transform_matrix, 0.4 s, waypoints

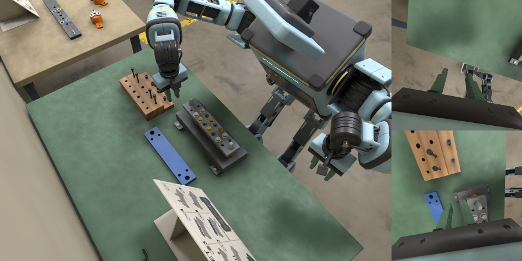R 507 -205 151, -1 0 -100, -99 11 1, 22. L 371 333 173, 0 1 -100, 0 -100 -1, 42. Base. Camera 916 437 1028, -35 -44 -82, -76 65 -3
right matrix: -0.108 -0.994 -0.009 0.507 -0.994 0.108 0.003 -0.205 -0.002 0.009 -1.000 0.151; gripper: 0.022
left matrix: 1.000 -0.003 0.005 0.371 -0.003 -1.000 0.008 0.333 0.005 -0.008 -1.000 0.173; gripper: 0.042
base: 0.000 0.000 0.000

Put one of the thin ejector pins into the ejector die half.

right matrix: -0.095 -0.996 -0.003 0.526 -0.995 0.095 -0.004 -0.274 0.004 0.003 -1.000 0.141
left matrix: 1.000 -0.003 0.004 0.371 -0.003 -1.000 0.009 0.333 0.004 -0.009 -1.000 0.173
base: 0.001 0.001 0.000
